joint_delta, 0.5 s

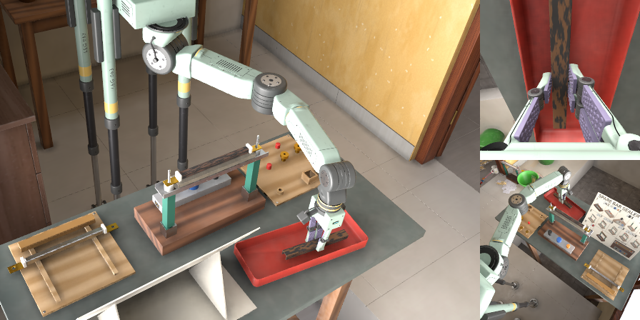R joints -31 91 90 46 90 91 83, 908 104 32, -1 0 -100, -99 12 1, 22. Torso joints 618. Base. Camera 1525 -690 1166, -58 46 -67, 55 83 10

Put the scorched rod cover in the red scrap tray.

R498489505504505487498494 B500500500
